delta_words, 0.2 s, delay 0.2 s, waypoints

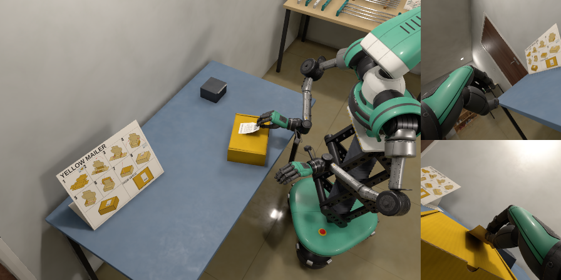R 248 1325 1298, -81 56 20, -55 -83 9, 0, tips 15 43 124, 20 53 125, 5 53 125, -12 47 120, -27 51 109. L 302 1302 954, -76 57 -31, 53 82 22, 22, tips 15 -29 124, 21 -65 125, 4 -65 125, -12 -66 122, -28 -67 109. Base. Camera 1462, 0 74 67, 100 0 0

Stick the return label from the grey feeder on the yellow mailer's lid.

R right 8 down 30 near 1 tipnear 1 tipright 6t502512496i500490496m499497498r499501500l500500499 L right 0 tipaway 0 open 1t500500500i500499499m499501500r499500500l500500500 B500500501
